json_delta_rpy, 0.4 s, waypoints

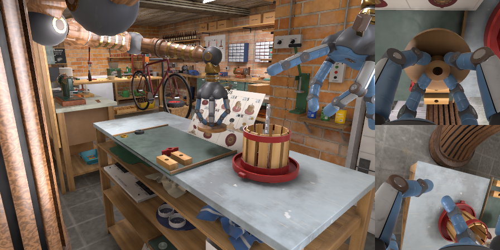R 456 -497 328, -39 23 -89, 53 85 -1, 27, tips 0 -24 179, 146 0 158, 0 23 179, -146 0 157. L 657 41 154, 1 0 -100, 67 -74 1, 38, tips 0 29 178, 29 0 178, 0 -29 178, -29 0 178. Base. Camera -117 -721 439, 61 74 -27, 77 -64 -2

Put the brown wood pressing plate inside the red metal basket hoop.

{"right": {"position": {"x": 0.3, "y": -0.2, "z": -0.2}, "thumb": {"thumb_x": 0.0, "thumb_y": 0.5, "thumb_z": 0.5}, "index": {"index_x": -0.8, "index_y": 0.0, "index_z": 0.5}, "middle": {"middle_x": 0.0, "middle_y": 0.1, "middle_z": 0.0}, "ring": {"ring_x": 0.0, "ring_y": 0.0, "ring_z": 0.2}}, "left": {"position": {"x": 12.1, "y": -105.4, "z": 104.7}, "rotation": {"roll": 0.1, "pitch": 0.2, "yaw": 0.0}, "grip": 0.12, "thumb": {"thumb_x": 0.0, "thumb_y": -14.0, "thumb_z": -6.6}, "index": {"index_x": -20.1, "index_y": 0.1, "index_z": -10.2}, "middle": {"middle_x": -0.1, "middle_y": 19.1, "middle_z": -10.1}, "ring": {"ring_x": 20.2, "ring_y": 0.1, "ring_z": -10.2}}}
